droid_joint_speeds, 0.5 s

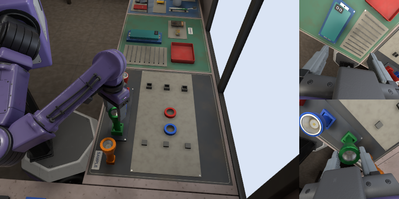R joints 139 122 50 138 21 142 117, 299 -408 121, 0 0 -100, 51 -86 0, 48. L joints 137 -3 25 70 8 -83 50, 581 82 230, 0 0 -100, 0 -100 0, 94. Torso joints 683. Base. Camera 224 -873 722, 26 60 -75, 94 -35 4

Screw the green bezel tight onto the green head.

[0.24, 0.13, -0.16, -0.01, -0.45, 0.40, 1.23, 0.55, 0.00, 0.00, 0.00, 0.00, 0.00, 0.00, 0.00, 0.00, 0.000, 0.000, 0.000, 0.000]
